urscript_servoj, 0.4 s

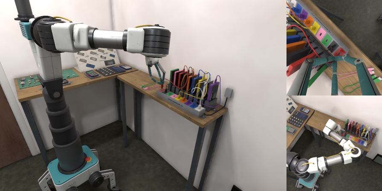R joints 91 56 -104 125 57 -86 -26, 575 -282 944, 34 -25 -91, -11 95 -30, 0, tips 0 -4 201, 4 3 200, -4 4 201. Torso joints 380. Base. Camera -151 -924 1358, 58 66 -47, 75 -66 0
servoj([1.5931, 0.9834, -1.8224, 2.1901, 1.0004, -1.5039, -0.4556])
rq_move(255)
set_thumb([0.000, -0.004, 0.201])
set_index([0.004, 0.003, 0.200])
set_middle([-0.004, 0.004, 0.201])
set_torso([0.380])
set_base([0.000, 0.000, 0.0000])

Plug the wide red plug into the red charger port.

servoj([1.5800, 1.0034, -1.8235, 2.1915, 0.9833, -1.4663, -0.4705])
rq_move(241)
set_thumb([0.000, 0.010, 0.195])
set_index([-0.008, -0.005, 0.194])
set_middle([0.012, -0.006, 0.193])
set_base([0.000, 0.000, -0.0001])
